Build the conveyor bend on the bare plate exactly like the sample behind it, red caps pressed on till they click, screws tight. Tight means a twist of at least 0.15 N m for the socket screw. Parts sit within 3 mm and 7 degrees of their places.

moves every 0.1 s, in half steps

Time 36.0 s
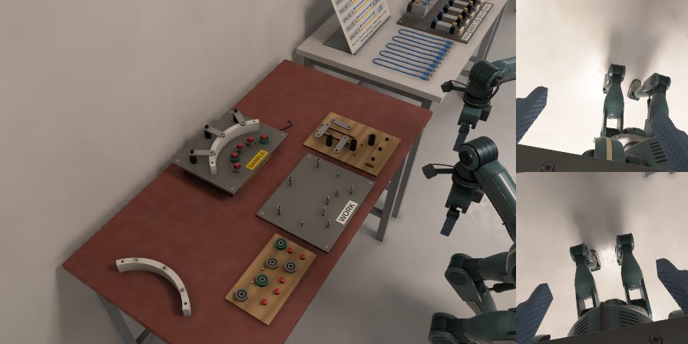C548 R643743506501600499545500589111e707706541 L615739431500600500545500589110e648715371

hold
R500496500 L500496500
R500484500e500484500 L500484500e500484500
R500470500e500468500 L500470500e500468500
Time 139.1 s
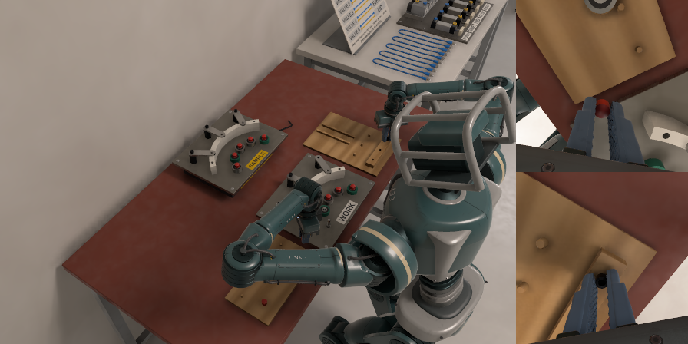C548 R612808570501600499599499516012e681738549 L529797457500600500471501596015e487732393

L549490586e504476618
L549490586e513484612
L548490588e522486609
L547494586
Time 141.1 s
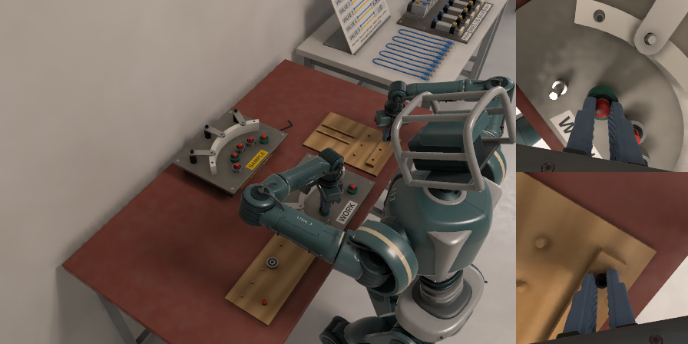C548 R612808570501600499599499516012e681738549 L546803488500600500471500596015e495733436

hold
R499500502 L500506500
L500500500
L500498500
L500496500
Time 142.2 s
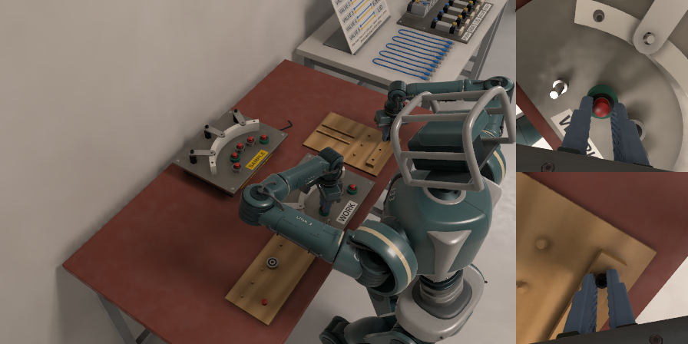C548 R612808570501600499599499516012e681738549 L546802488501600500471500596024e495732435

hold
L497490497500498500500
L494466494500496500500
L479458476500486500505e491470465
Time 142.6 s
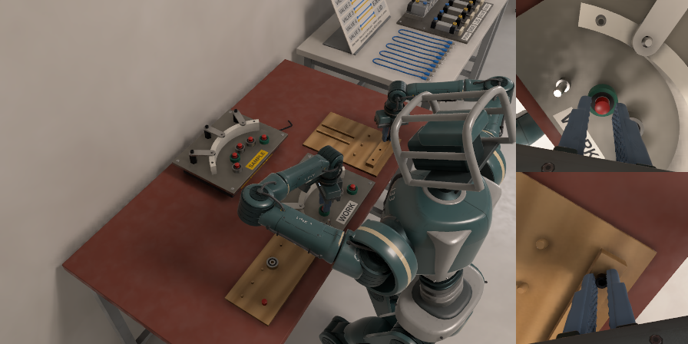C548 R612808570501600499599499516012e681738549 L546800487501600500470500595024e495731434

L452472448500472500500
L434492427500462500508
L430504421500458500500
L430510421500458500505
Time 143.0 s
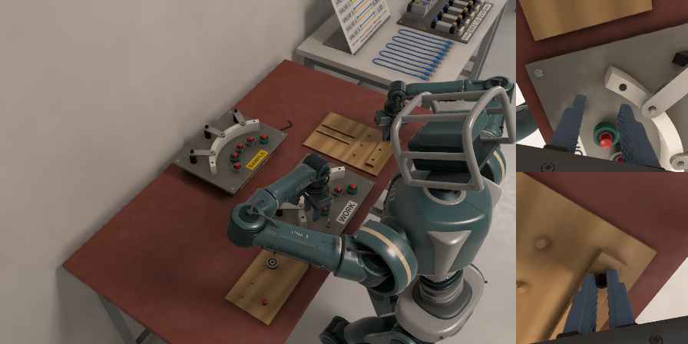C548 R612808570501600499599499516012e681738549 L533796473501600501446500584034e489729414

L430512421498458499500
L430512421497458501505
L428512420499458502500e508516382
L430510421500458500504e520518386
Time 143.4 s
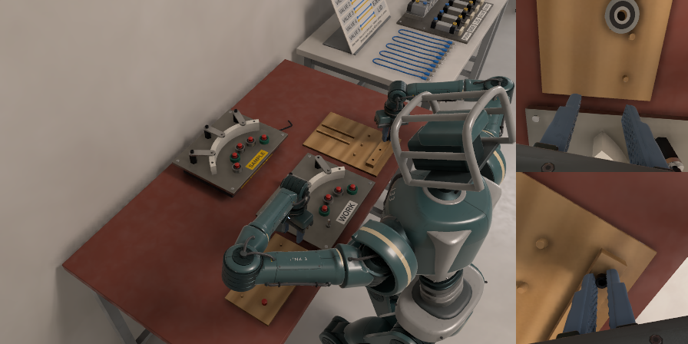C548 R612808570501600499599499516012e681738549 L517798455501600501422500562044e488733387

L433512424500460500500
L442518436500466500500
L459522454497478501500
L477520475497488501500
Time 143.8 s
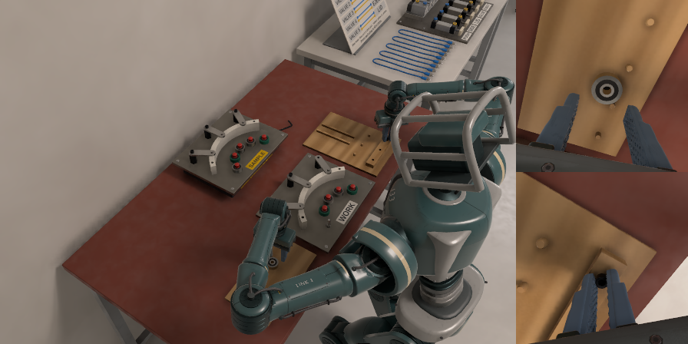C548 R612808570501600499599499516012e682738549 L505802442501600501409501541048e493739368

hold
L498502499500500500503
L500500500500500500500
hold
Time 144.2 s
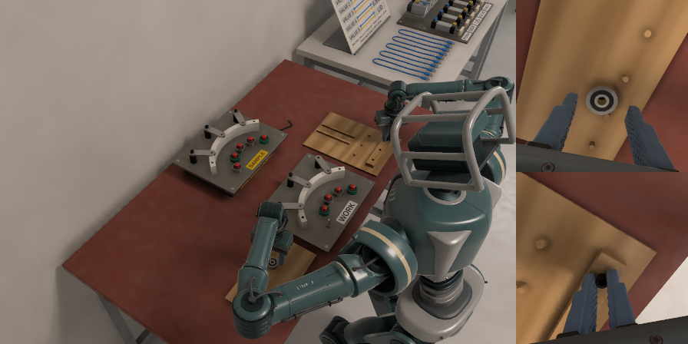C548 R612808570501600499599499516012e682738549 L504803440501600501408501539051e494739367

hold
hold
L499514502
L499528502
L499532502
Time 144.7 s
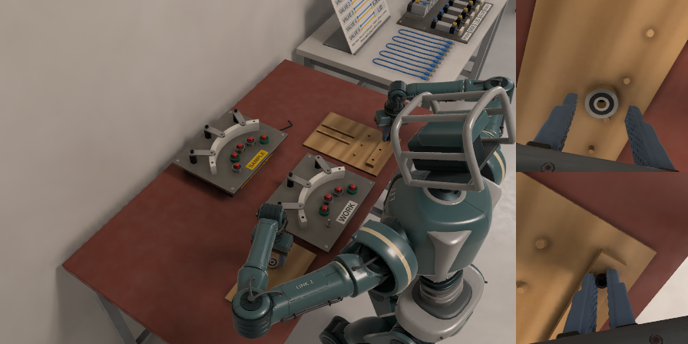C548 R612808570501600499599499516012e681738549 L504806441501600500408501539051e493740367

L500528500
L500516500
hold
L500500500
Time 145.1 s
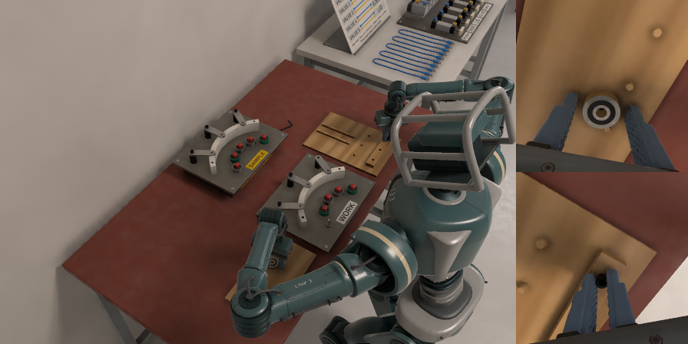C548 R612808570501600499599499516012e681738549 L504810441501600500408501539051e493741368

L500500500500500500460
L500500500500500500460
L500500500500500500460
L500500500500500500462
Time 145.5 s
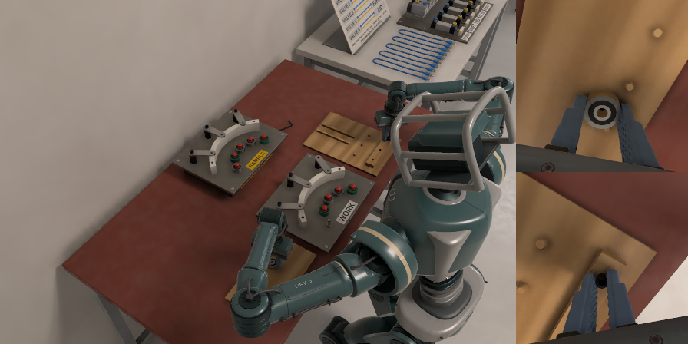C548 R612808570501600499599499516012e681738549 L504810441501600500408501539033e493741368

hold
hold
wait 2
L502476501
L507454504
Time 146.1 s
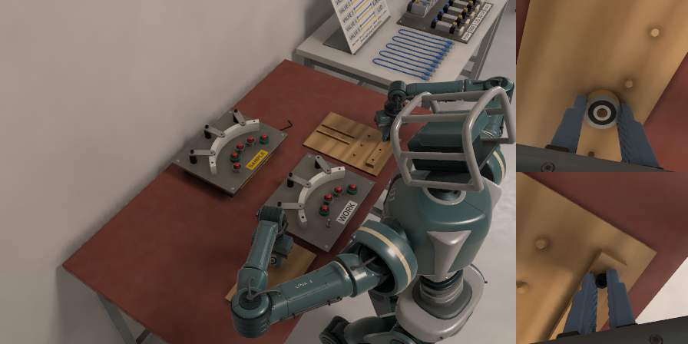C548 R612808570501600499599499516012e681738549 L504807441501600501408500539033e493741368

L528444522e492474525
L552448541e481464555
L569464553
L577484560
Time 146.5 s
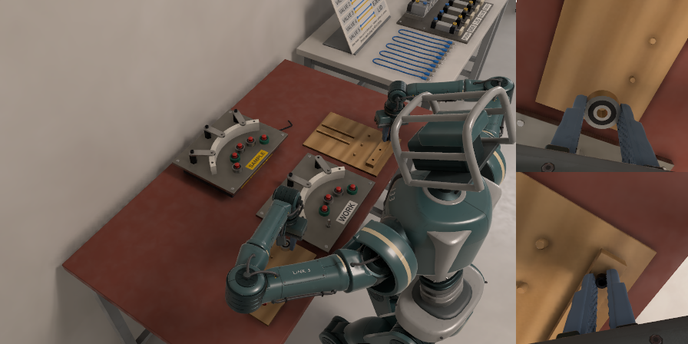C548 R612808570501600499599499516012e681738549 L516798450501600500408501539033e490734378

L579494561
L580496563
L582494564e502472619
L581494561
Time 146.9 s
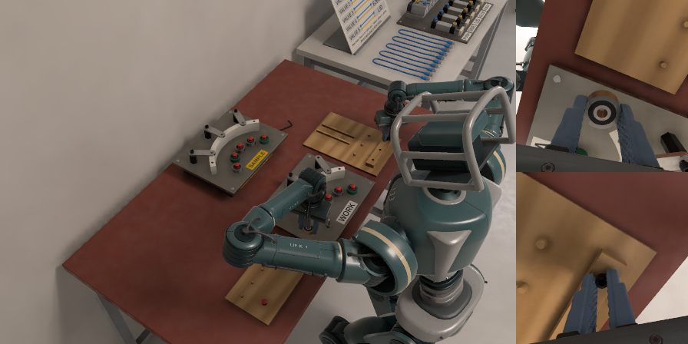C548 R612808570501600499599499516012e681738549 L534796464501600500408501539033e487729403

L579496561
L574500557
L557508545
L535516529
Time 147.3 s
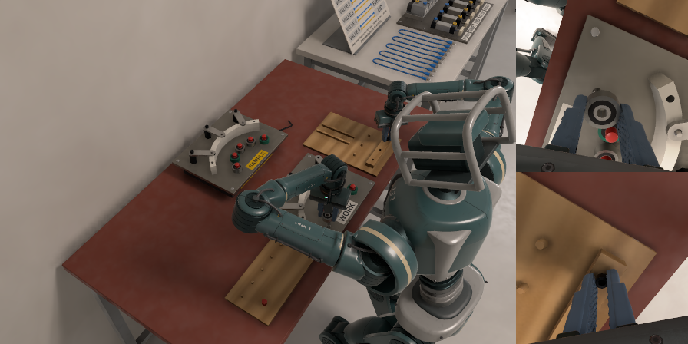C548 R612808570501600499599499516012e681738549 L548797475501600500408501539033e492727426

L517512512
hold
hold
hold
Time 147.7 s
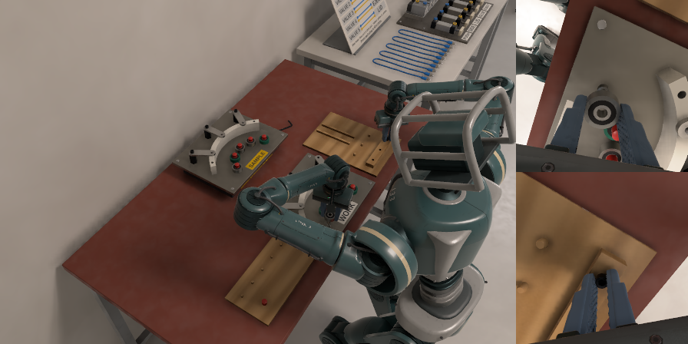C548 R612808570501600499599499516012e681738549 L549798476501600500408501539033e493728429

L497510501
L497520501
L500518500
L500514500
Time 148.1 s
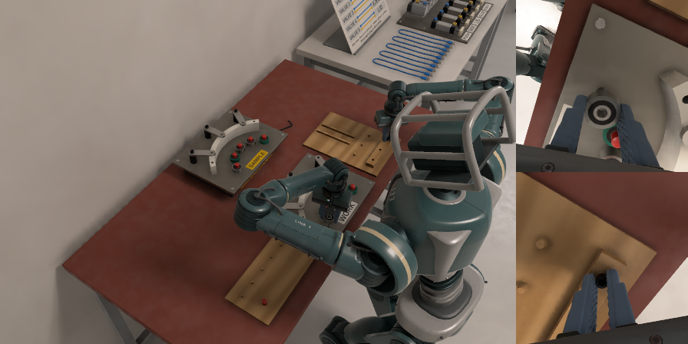C548 R612808570501600499599499516012e681738549 L549802476501600500408501539033e493729429

L500526500
L500536500e501516509
L500526500e502508507
hold
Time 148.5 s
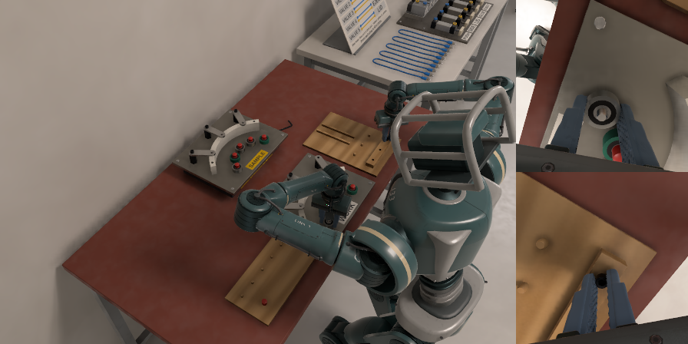C548 R612808570501600499599499516012e681738549 L549807476501600500408501539033e493732430

L500502500
hold
L500502500500500500511
hold
hold
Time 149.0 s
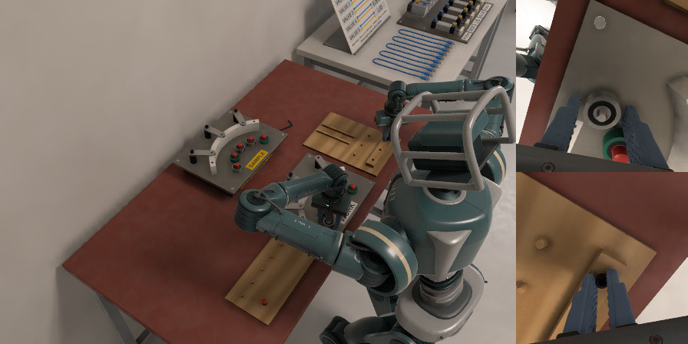C548 R612808570501600499599499516012e681738549 L549808476501600500408501539044e493732430

hold
L501496498
L498478495
L489458488500502500500
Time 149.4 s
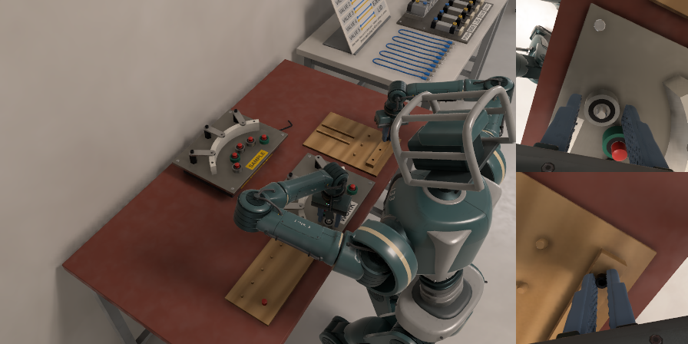C548 R612808570501600499599499516012e681738549 L549804475501600500408501539044e493731430

L471460462500504500500
L450472436500504500496
L440486422500504500500
L437498417500506500500
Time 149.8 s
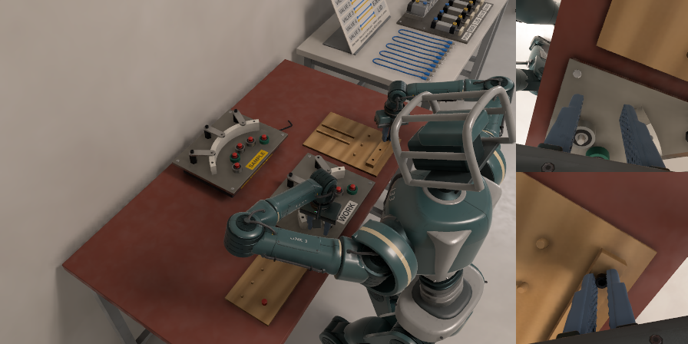C548 R612808570501600499599499516012e681738549 L538799461501600501410501543040e488729411

L437502419499506502500e494510369
L437504419497506501497
L437502417498508499500
L437502417500508500500
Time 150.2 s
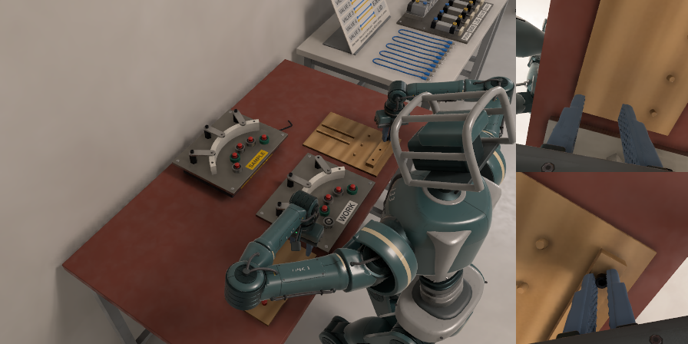C548 R612808570501600499599499516012e682738549 L524799443501600501412501547037e489734380

L437504417499506502500
L437504417497506501496
L435502419497506501500
L435502419497506501500
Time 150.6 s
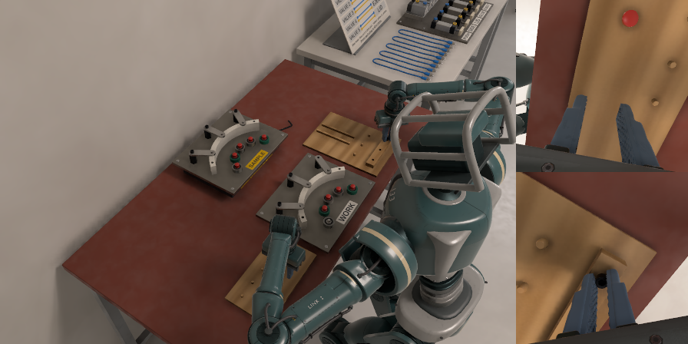C548 R612808570501600499599499516012e682738549 L510800425501600501414500551033e502743352

L437504419497506501500
L440506422499504502497
L454514442500504500500e554530459
L471520462e530516481
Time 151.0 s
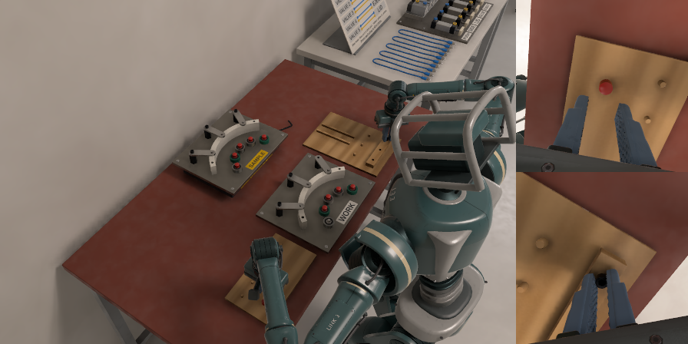C548 R612808570501600499599499516012e681738549 L500802411501600502416500555030e518751338

L484514484e510504495
L496504494497500501500
hold
hold
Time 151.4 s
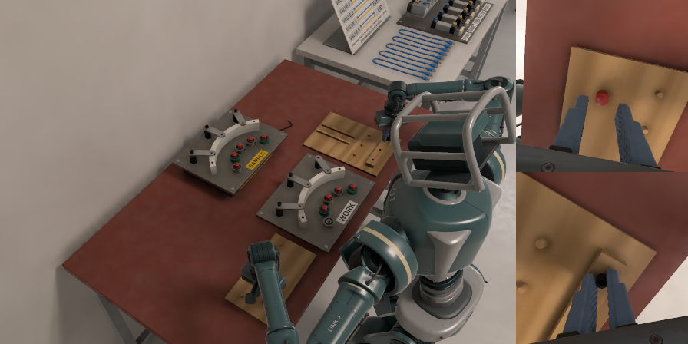C548 R612808570501600499599499516012e681738549 L499804409500600501416500555030e519752337

L499514502
L499528502
L500530500
L500524500
